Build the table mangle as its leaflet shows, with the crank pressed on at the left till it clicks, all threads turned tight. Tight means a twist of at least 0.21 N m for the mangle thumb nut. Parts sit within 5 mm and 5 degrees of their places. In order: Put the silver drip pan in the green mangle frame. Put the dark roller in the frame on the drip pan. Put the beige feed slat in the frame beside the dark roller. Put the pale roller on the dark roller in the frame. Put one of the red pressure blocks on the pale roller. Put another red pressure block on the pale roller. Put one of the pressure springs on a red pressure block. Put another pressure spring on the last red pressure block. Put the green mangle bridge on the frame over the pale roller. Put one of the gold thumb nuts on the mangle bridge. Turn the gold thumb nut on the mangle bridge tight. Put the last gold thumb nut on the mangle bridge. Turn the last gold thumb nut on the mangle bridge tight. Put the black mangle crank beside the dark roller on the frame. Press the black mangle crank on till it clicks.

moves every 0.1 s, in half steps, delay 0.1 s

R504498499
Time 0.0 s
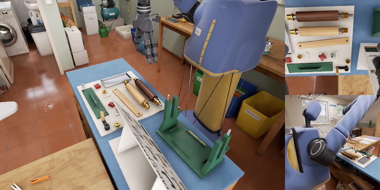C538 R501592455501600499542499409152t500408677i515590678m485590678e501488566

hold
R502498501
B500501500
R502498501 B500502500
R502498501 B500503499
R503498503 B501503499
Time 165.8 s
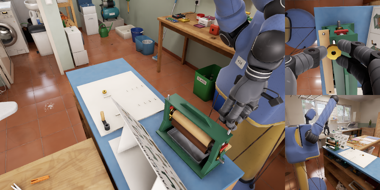C538 R578609355500600500410500457015t500480676i515518678m485518678e555473455

R503510497
R502510500
R502510500
R502508500
R504508499
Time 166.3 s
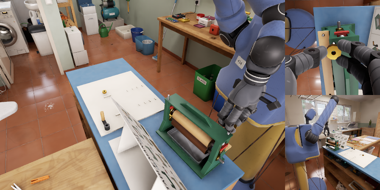C538 R578612355500600500410500457015t500480676i515518678m485518678e554474453

R504510499
R502510500
R502510500
R502512500
R502510500
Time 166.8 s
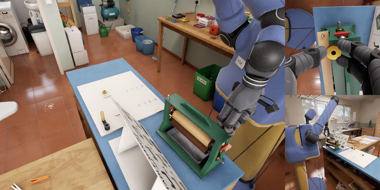C538 R578615355500600500409500458015t500480676i515518678m485517678e553476451

R504510499
R504510499
R504510499
R504508499
R504504499
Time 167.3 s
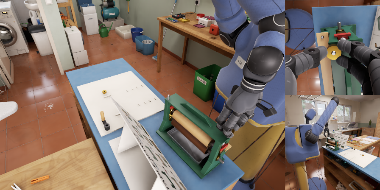C538 R578618355500600500409500458015t500480676i515518678m485518678e552477450

R504498499
hold
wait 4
R504498499500516500500
R504498499500536500500
R504500499500558500500t500516493i500486494m500484493
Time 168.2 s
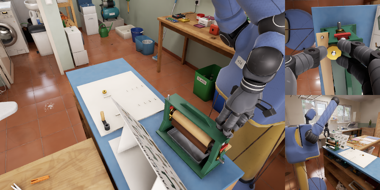C538 R578618355500600500408500461015t500480676i515518678m485518678e551478450

R503498497500574500500
R503498497500588500500
R503498497500596500500e468528495
R505498497498600500500
R505498497499602502500
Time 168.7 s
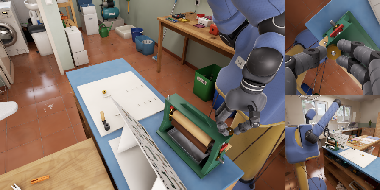C538 R578618354500600500402500520015t500479676i515517677m485517677e544483449

R503498497500602502500
R503498497500600500500e472530494
R503498497498600500500
R503498497499600502500
R503498497500600502500
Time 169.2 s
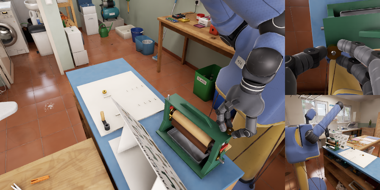C538 R578618354500600500464500593015t500480676i515518677m485517677e536491448

R503498497500600500500e476528495
R503498497500602500500
R504498499499602502500
R504498499499602502500
R504498499500600500500
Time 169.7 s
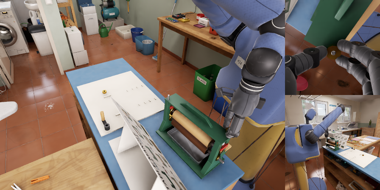C538 R577619354500600500553500585015t500479676i515518677m485517677e530498447

R504496499500600500500e481526496
R504498499500600502500
R504498499500602502500
R504496499498600500500
R504496499498600500500e483524498
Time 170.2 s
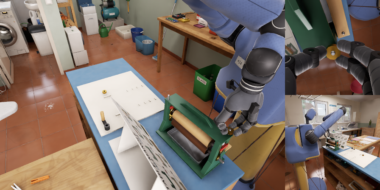C538 R577619355500600500600500510015t500479676i515517677m485517677e525506446

R504496499500600502500
R504496499500600502500
R504498499498598500500
R504496499498594500500e503492505
R504496499500592500500t500518493i500488495m500486495e514478505
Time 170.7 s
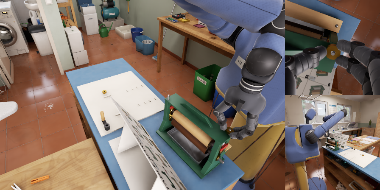C538 R577619355500600500569500428015t500478676i515517677m485516677e520512445

R506496499500594502500
R504496499500598500500e489520498
R504498499498592500500e494510501
R506498499498574500500e512476507
R506496499500552500500e523460509
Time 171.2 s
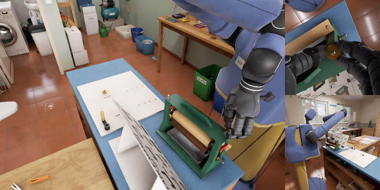C538 R578619355500600500491500400015t500478676i515516677m485517677e521512445

R504496499500526500500
R504496499500508500500
hold
hold
Rt500511496i500493498m500491497
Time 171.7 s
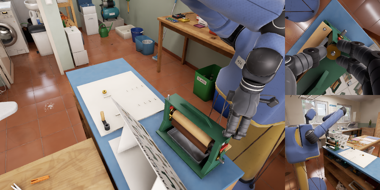C538 R578619355500600500467500406015t500479676i515516677m485517677e524506446

R504498499500498500500t500502500i500499500m500498500
R504498499500496500500t500499500i500501500m500501500
R504498499500490500500t500498500i500502500m500502500
R504498499500468500500t500497499i500503499m500504499e505490505
R502498500500444500500t500496499i500504499m500504499
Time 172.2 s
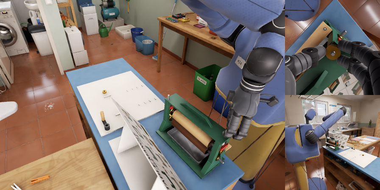C538 R578619355500600500470500405019t500476677i515519677m485519678e524506446

R502498500502422500500i500503500m500504500
R500498500502406500500t500499500i500503500m500504500e514478507
R500498500502400500500i500503501m500503501
R500498500500400500500t500500501i500503501e518474508
R502500500500400498500i500503501
